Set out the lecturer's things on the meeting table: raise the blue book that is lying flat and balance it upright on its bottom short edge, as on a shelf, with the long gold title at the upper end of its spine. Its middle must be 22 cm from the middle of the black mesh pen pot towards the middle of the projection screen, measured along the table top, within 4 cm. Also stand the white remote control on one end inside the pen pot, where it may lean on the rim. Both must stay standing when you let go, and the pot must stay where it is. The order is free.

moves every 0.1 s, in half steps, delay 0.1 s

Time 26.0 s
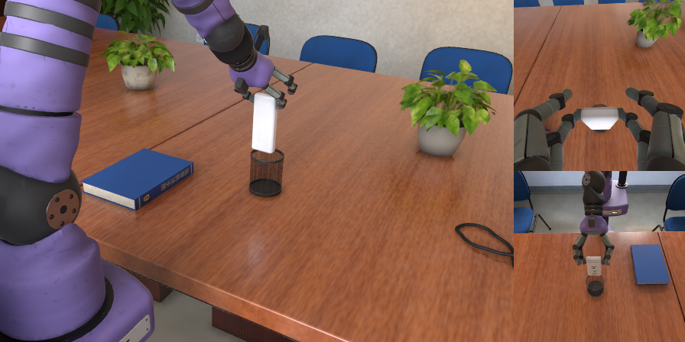C527 R512578501537565567588500452078t518453646i518547646m482533650r482467650e453489401

hold
hold
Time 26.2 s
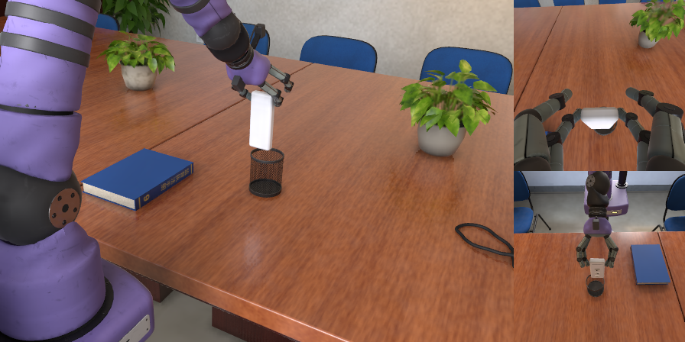C527 R511578503537565567587500452078t518453646i518547646m482533650r482467650e452489404

hold
R513500509
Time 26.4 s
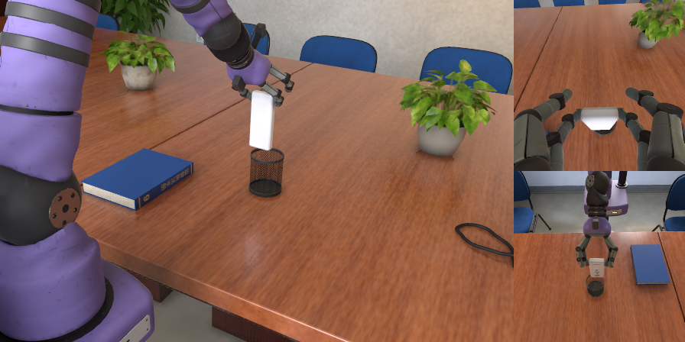C527 R511578503537565567588500452078t518453646i518547646m482533650r482467650e452489404

R527506516
R525532514502500500500
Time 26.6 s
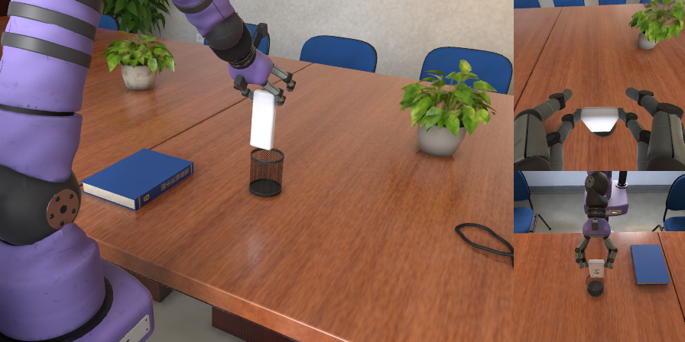C527 R514579505537565567588500452078t518453646i518547646m482533650r482467650e455491405

R513558509e481524563
R502576504502500498500e474532572
